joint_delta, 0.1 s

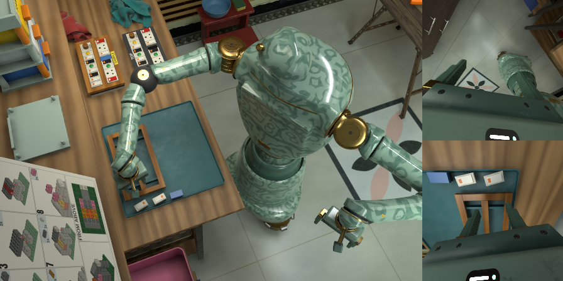R joints 101 36 -106 72 -112 91 -64, 598 -268 868, -1 -2 -100, 95 -30 0, 56. L joints 63 93 -43 135 138 -118 83, 329 379 987, 0 0 -100, 0 -100 0, 110. Torso joints 271. Base. Camera 823 264 2214, -36 -29 -89, -64 77 1

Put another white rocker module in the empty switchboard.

R468412509393506483486500 L500500500500500500500500 B500500500
